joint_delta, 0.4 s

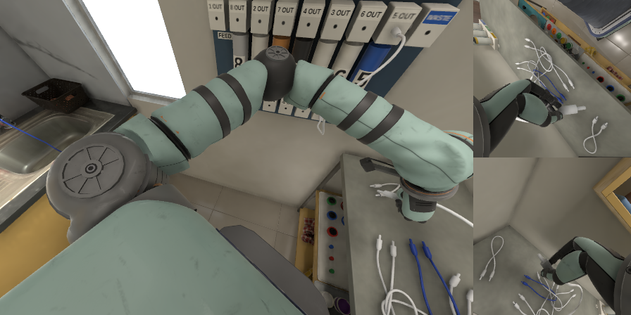R joints 131 45 -120 73 -114 112 -104, 555 -221 1309, 5 2 -100, 31 -95 0, 2, tips 13 30 104, 13 50 106, 6 38 53. L joints 99 18 -83 91 96 -62 -38, 429 -160 1115, 73 -11 -67, 58 63 52, 3, tips 12 -30 104, 20 -46 106, 4 -45 105. Torso joints 364. Base. Head 40 52. Camera 65 46 1486, 45 40 -80, 64 -77 -2

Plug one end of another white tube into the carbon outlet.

R493455493471510541534498t503526487i505473487m500500500 L578618547595662410500497t503483494i497511495m500504498 B500500500 E500500
